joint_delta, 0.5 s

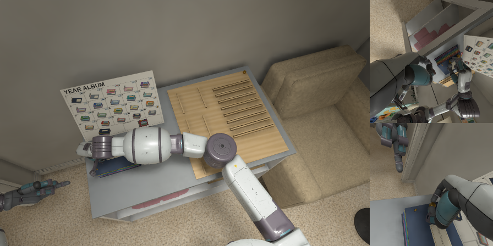R joints 129 -10 -86 67 71 -61 31, 764 433 69, 1 1 -100, 63 78 1, 4, tips 24 39 134, 27 73 135, 9 54 83. L joints 125 83 -86 70 152 -101 85, 654 570 173, 1 -98 18, 0 18 98, 0, tips 44 -96 117, 40 -136 150, 8 -50 80. Torso joints 240. Base. Camera 341 113 1080, 42 -12 -90, -29 -96 0

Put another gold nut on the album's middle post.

R510495482509467484594496t501503499i500497499m500500500 Lt500499500i500500500m500500500 B500500500
